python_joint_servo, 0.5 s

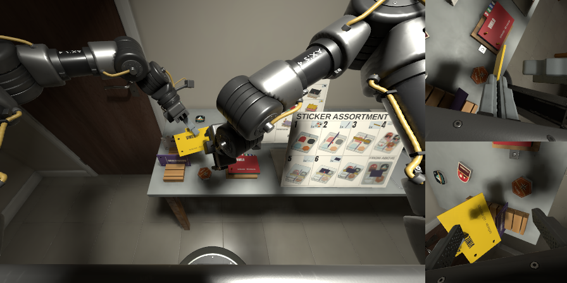R joints 112 4 -106 130 -67 -24 -72, 442 5 195, 45 28 -85, -83 -22 -51, 99. L joints 101 27 -104 93 -51 35 102, 518 63 209, -24 -55 -80, -85 -27 44, 2. Torso joints 775. Base. Head 0 50. Camera 127 1 616, 64 0 -77, 0 -100 0
right.servo_j([1.948, 0.062, -1.849, 2.277, -1.176, -0.425, -1.249])
right.gripper.move(0.099)
left.servo_j([1.771, 0.464, -1.814, 1.631, -0.886, 0.606, 1.784])
left.gripper.move(0.002)
torso.move(0.775)
base.move(0.000, 0.000, 0.000)
head.move(0.002, 0.872)

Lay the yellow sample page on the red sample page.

right.servo_j([1.952, -0.036, -1.875, 2.197, -1.173, -0.645, -1.341])
left.servo_j([1.705, 0.289, -1.805, 1.257, -0.946, 0.880, 1.902])
left.gripper.move(0.000)
